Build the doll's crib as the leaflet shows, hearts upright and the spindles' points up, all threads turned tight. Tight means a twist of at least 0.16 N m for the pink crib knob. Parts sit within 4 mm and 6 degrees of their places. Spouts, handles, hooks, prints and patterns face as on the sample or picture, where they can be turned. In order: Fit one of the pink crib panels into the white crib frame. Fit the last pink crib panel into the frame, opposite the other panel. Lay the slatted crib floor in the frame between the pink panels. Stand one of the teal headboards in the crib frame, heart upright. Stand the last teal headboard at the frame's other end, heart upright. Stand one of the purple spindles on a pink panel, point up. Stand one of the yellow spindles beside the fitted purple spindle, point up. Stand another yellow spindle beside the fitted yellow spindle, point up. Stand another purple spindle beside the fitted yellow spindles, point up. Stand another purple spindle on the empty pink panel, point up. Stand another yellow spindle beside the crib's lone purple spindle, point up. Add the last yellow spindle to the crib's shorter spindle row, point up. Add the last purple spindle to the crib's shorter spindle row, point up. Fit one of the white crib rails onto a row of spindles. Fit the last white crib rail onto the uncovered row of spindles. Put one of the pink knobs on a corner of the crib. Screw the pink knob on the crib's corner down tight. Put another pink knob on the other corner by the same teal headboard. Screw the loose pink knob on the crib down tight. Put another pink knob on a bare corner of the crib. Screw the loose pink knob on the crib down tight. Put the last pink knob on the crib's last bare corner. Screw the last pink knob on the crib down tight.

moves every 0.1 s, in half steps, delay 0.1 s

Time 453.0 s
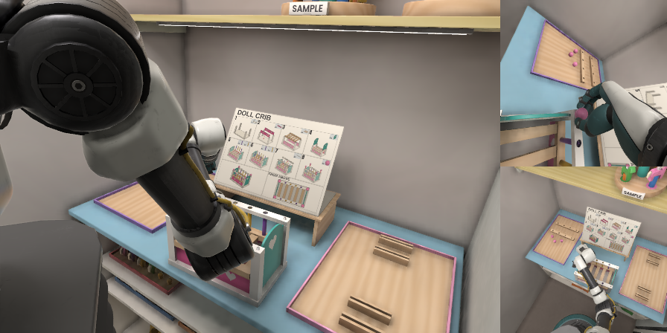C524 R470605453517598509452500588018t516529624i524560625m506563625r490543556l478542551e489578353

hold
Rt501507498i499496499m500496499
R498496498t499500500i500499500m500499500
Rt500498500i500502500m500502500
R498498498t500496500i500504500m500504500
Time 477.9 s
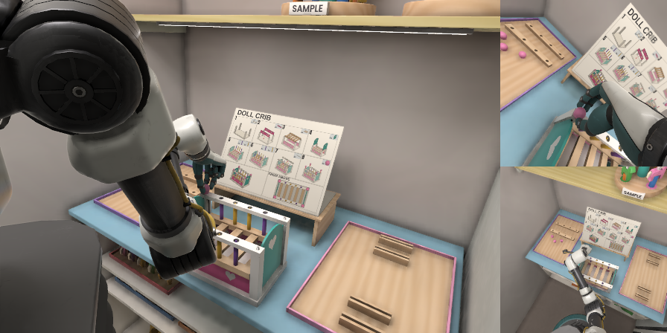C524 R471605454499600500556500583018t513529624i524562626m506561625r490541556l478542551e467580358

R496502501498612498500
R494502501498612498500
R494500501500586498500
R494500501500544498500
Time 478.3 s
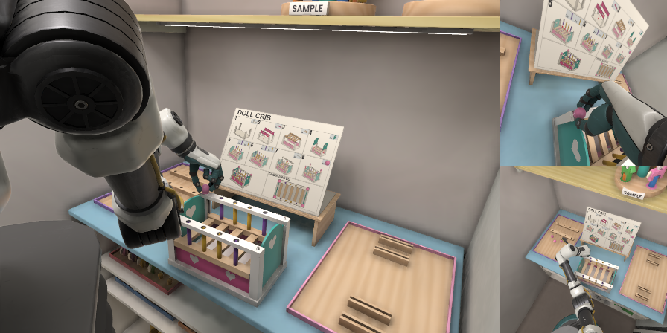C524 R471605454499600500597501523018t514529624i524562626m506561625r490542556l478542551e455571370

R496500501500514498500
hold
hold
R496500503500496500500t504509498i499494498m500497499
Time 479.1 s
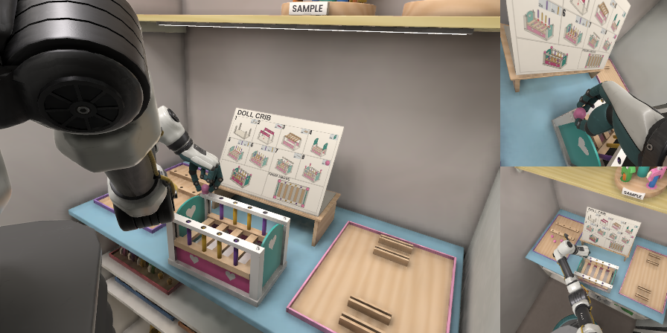C524 R471605454500600500599500517021t513527625i525563626m506563626r490542556l478542551e455571370

R496502501500414500500t501494499i499507499m500507499r500498503l500499501
R498502498500394500500t501498500i499504500m501506500r500498506l501498505
R500500498500390500500m501503500r500499505l500498504
R500500498500390500500i500499500m501500500r500500503l501498506
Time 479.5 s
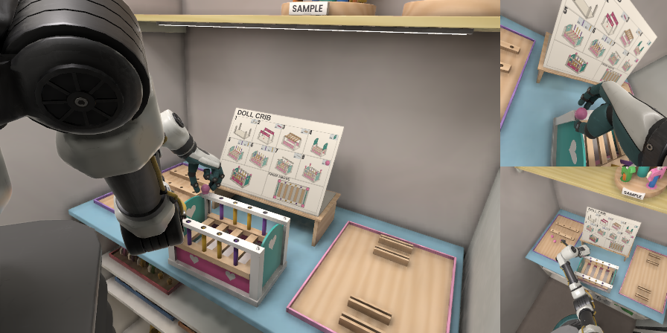C524 R470605454500600500574500567033t514523624i524570626m506570625r490540560l479540554e465579359

R500500498502388500500t501501500m500499500r500500502
R498500498502388500500r500500502l501500504
R498502498500388500500r500500502l500500502
R498502498500388500500r500500502
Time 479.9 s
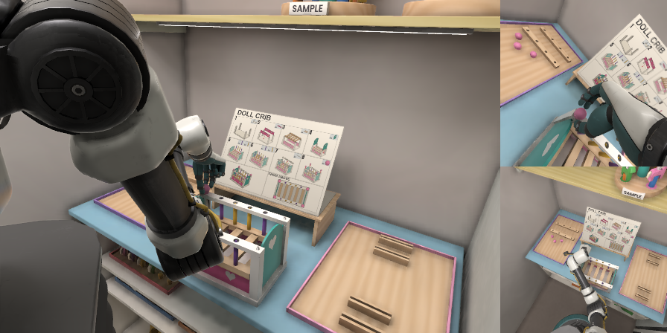C524 R470605454501600500509500600031t515524625i524569625m506569625r490540563l479539559e484579354

R500502498500388502500r500500502
R500500498500392502500r500500502
R500498500498394502500
R500500500498394500500
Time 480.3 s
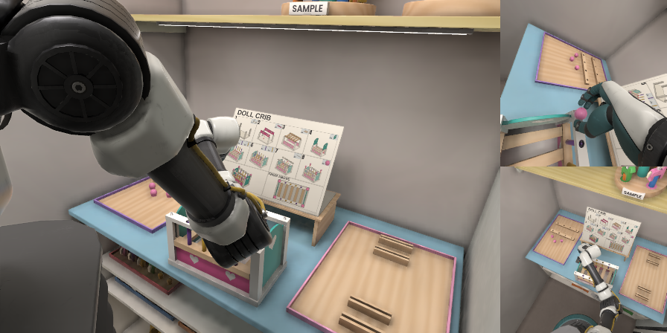C524 R470605454501600500440500580030t515524624i524569625m506569625r490540565l479539559e498570359

R500500502498394502500
R498500500498396502500
R498500500500396502500
R498500498500408500500
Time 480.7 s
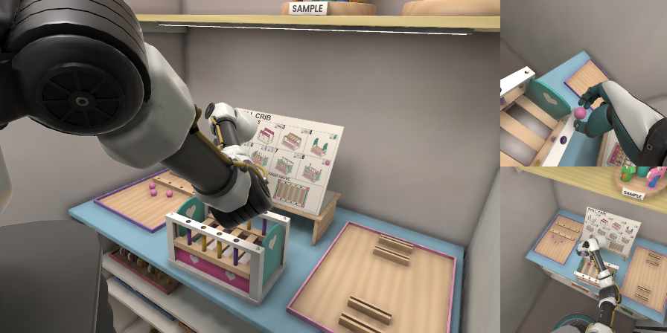C524 R471605454500600500402500522030t515524624i524569625m506569625r490540566l479539559e491561375

R498498498500430500500
R498498498500444500500
R500500498500450500500
R500500498500454498500
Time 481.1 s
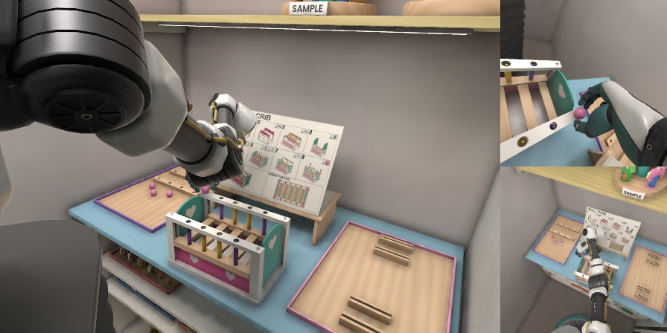C524 R471605454500600500403500475030t515524624i524569625m506569625r490540566l479539559e480549388

R497500496500470498500
hold
hold
hold
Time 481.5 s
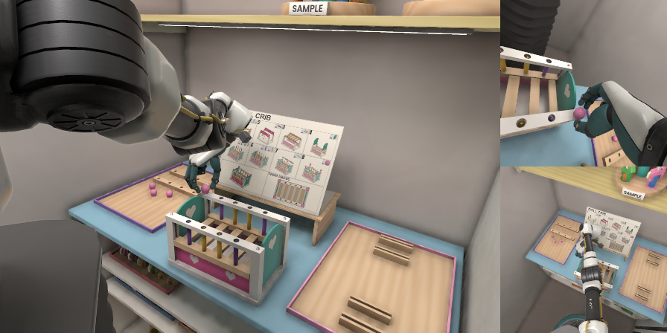C524 R470605454500600500409500458030t515524624i524569625m506569625r490540566l479539559e476543392

Rt500501500i500499500m500499500
R498500498500502500500t500505500i500495500m500495500
R498500498500504500500
R500500498500506500500t500505500i500495500m500495500
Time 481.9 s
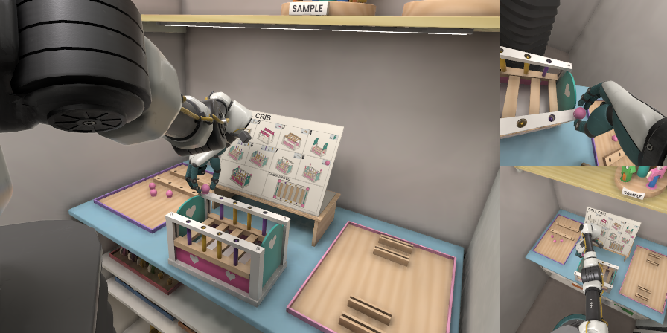C524 R470605454500600500409500460024t515527625i524566625m506566625r490540566l479539559e476543392

R499502496502506500500t500500499i500495500m500495500
R500502498502510500500t500499500i500497500m500495500
R500502498500518500500i500499500m500497500
R500502498500538500500t501507499i499498499m500499499
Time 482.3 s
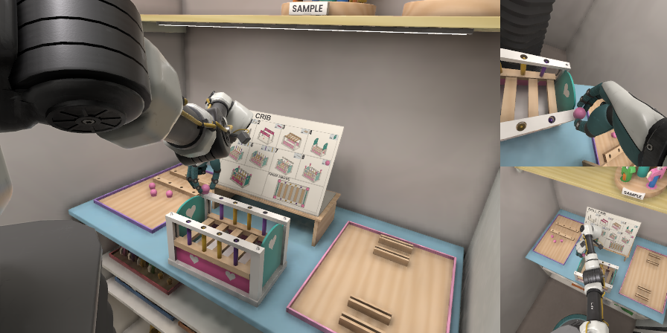C524 R470605454500600500406500466022t515526625i524563626m506562626r490540566l479539559e478547389

R500502498500556500500t501512497i499495498m500497497r500500497l500501498
R501502496500568500500t501515496i499493498m500495497l501500497
R499502496500582500500l501501497
R497500496500596500500t502512497i499492498r500500497l501501498
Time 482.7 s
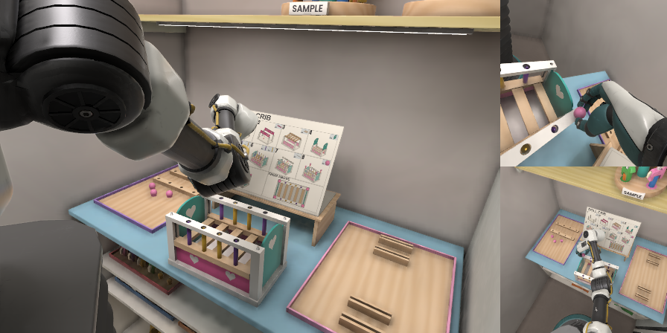C524 R471605454501600500400501509019t514529624i524563626m507562625r490540563l479539557e490560377

R497500496502606502500t503512497m499494498r500500497l501500498
R497500496502608502500l500500498
R498502498502606502500t504512497r500500497l500500498
R496502499500606500500
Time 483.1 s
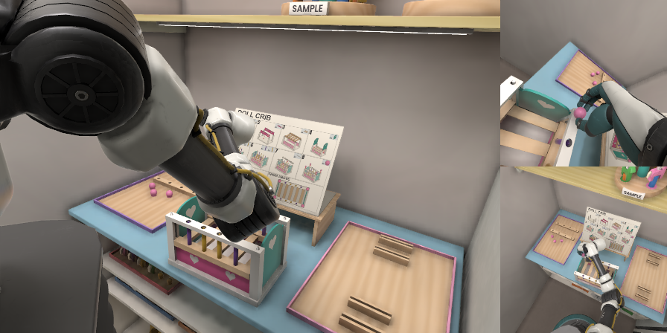C524 R471605454500600500430501571019t513529624i524563625m506562625r490540560l479540554e499569360

R496502499500608500500r500501497l500501498
R496500499502610500500
R496500499502610500500
R496500499500612498500r499501499l500501498
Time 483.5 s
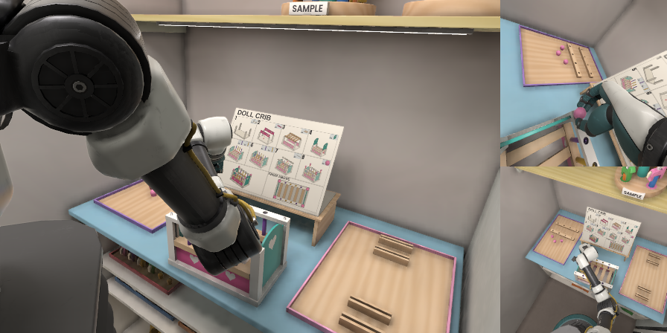C524 R471605454499600500495500600019t513529624i524563626m506562625r490541557l479541552e487578353

R496502501500612498500
R496502501500612498500
R496500501500610498500t505513497m500495498r500501499
R496500501500612498500
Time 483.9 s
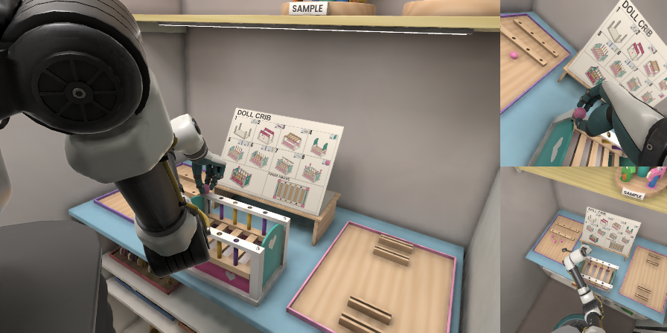C524 R471605454499600500564501577019t514529624i524563625m506562625r490542557l478542551e467580358

R494500501500612498500
R494500501500610498500
R496500501500586498500
R496500501500546498500
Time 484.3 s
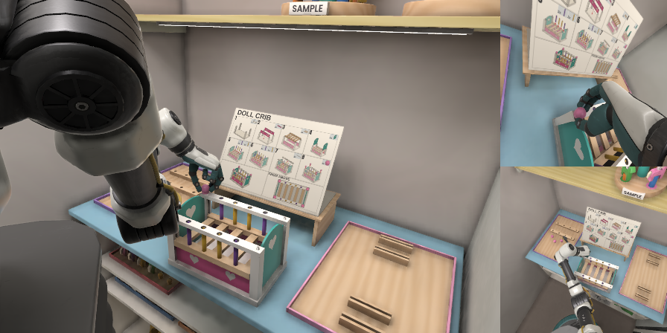C524 R471605453499600501598500518019t514529624i524563625m506562625r490542556l478542551e456571370

hold
hold
Rt505512497
R496500503498496498500t502506499i499497499m500498499
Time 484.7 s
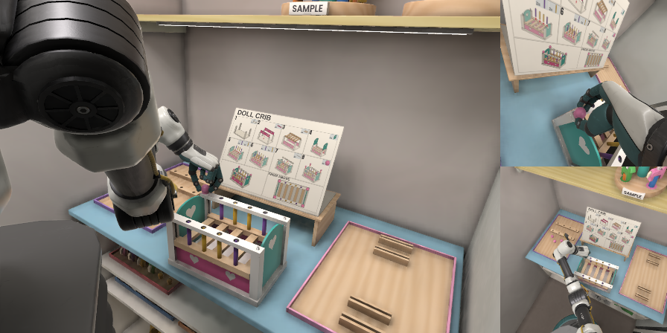C524 R471605453500600501599500512019t514529624i524563626m506562625r490542556l478542551e455570371

R496500503498494500500t500499500i500501500m500501500
R496500503500488500500t500498500i500502500m500503500
R496500501500478500500t500496500i500504500m500504500
R496502501500448498500t500496500i500504500m500504500
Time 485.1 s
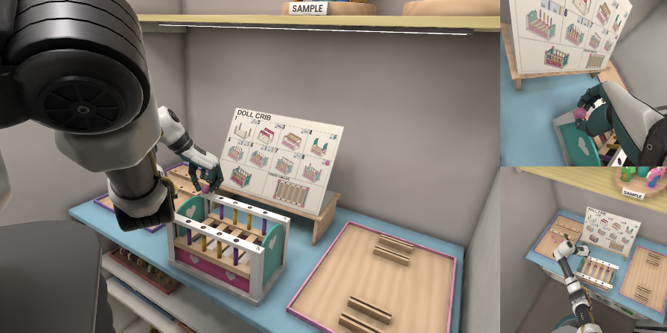C524 R471605454500600500598500519023t514527624i524565626m506565625r490542556l478542551e455571370

R498502498500416500500t500497500
R499502496500394500500
R499500496500388500500t501500500i500502500m500502500r500498503l500499501
R500500498502388500500r500498506l500498505
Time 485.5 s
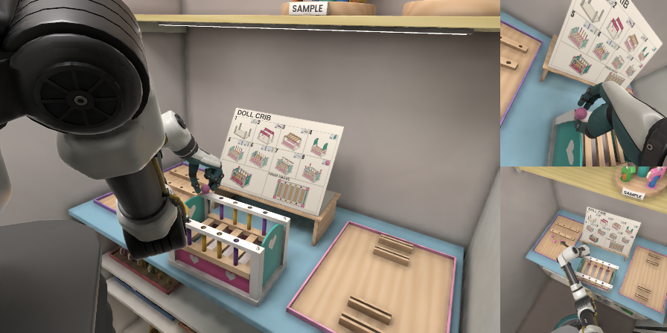C524 R470605454500600499568500574029t514524624i524568626m506568625r490542556l478541551e465579359

R498500498502390500500r500498506l500498504
R498502498500390500500r500500503l501499506
R498502498500388500500t501500500r500500502
R500502500500388502500r500500502l501500504
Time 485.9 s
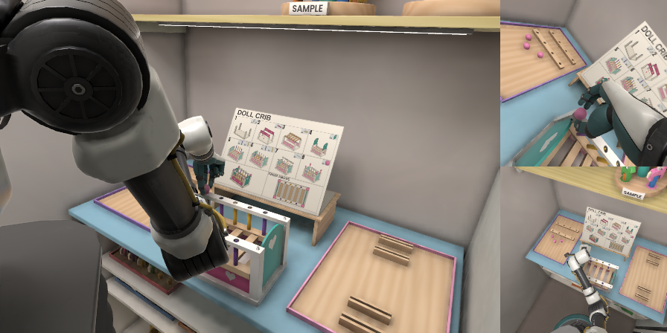C524 R470605454501600500499500600030t514524624i524570626m506569625r490540562l479539557e484579354

R500500500500390502500l500500502
R500500500498392502500r500500502
R498500500498392502500r500500502l500500501
R498500498498394502500r500500502
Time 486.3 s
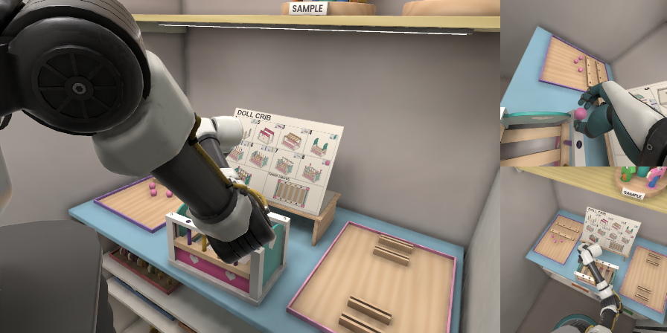C524 R470606454501600500433501574030t515524624i524570626m506569625r490540565l478539559e498570360

R500500500500396502500
R500500500500396502500
R500500500500396500500
R496498499500410500500
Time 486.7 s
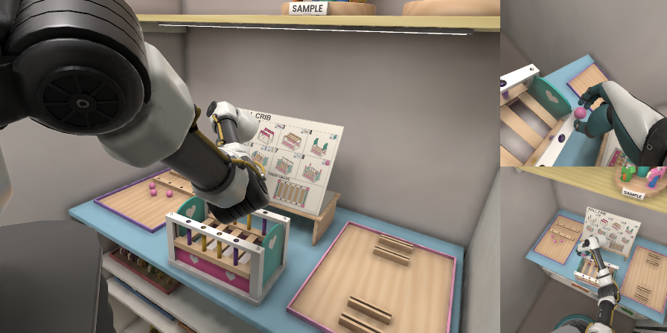C524 R471606454500600500401500513031t515524624i524570626m506569625r490540566l479539560e491561375

R496498499500430500500
R498500498500444500500
R500500498500450498500
R500500498500456498500
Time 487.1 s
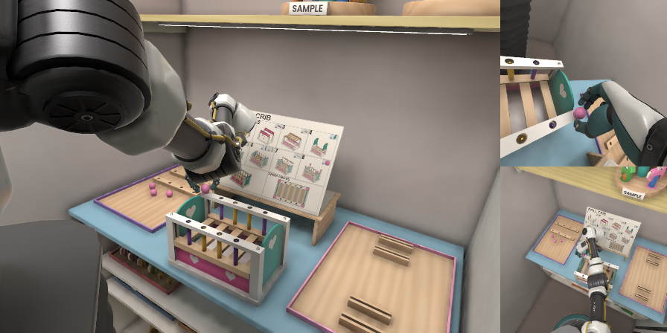C524 R471605454500600500404500472031t515524624i524570626m506569625r490540566l479539560e480550387

R497500496500470498500
R497500496500486500500
hold
hold
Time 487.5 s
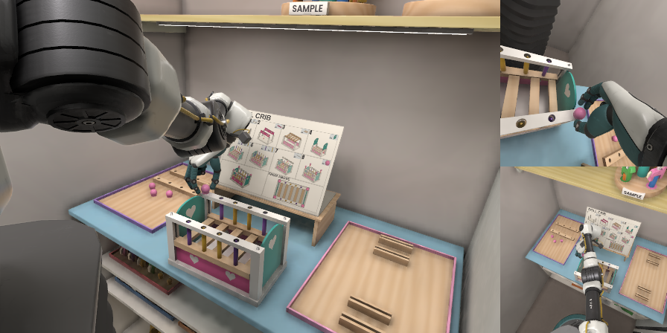C524 R470605454500600500409500459031t515524624i524570626m506569625r490540566l479539560e476543392

hold
R500500498500502498500t500505500i500494500m501496500
R500500498500504500500
R497500496500506500500i500494500m500495500
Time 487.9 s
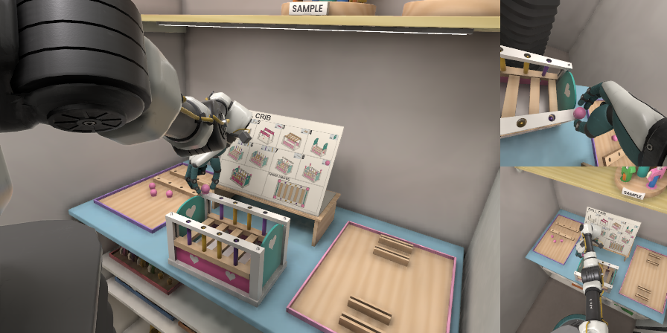C524 R470605454500600500409500460024t515527624i524566626m506566625r490540566l479539560e476543392

R497500496500508500500t500499500i499493500m500495500
R497502496500510500500t500499500i499498499m500495500
R500502498500518500500m500495500
R502502500500536500500m500495500
